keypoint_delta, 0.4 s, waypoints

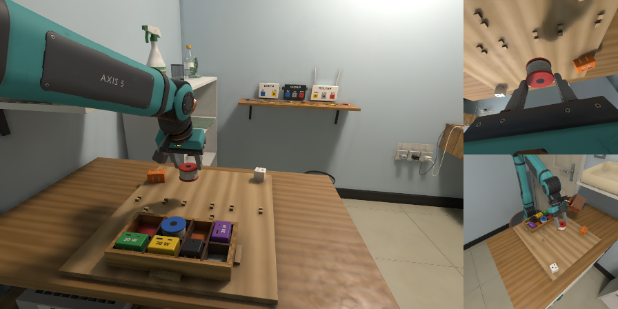R -113 280 613, 6 87 48, -99 0 12, 53. Camera 402, 1 37 93, 100 -3 0

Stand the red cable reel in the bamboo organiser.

R433507345496499500505499500
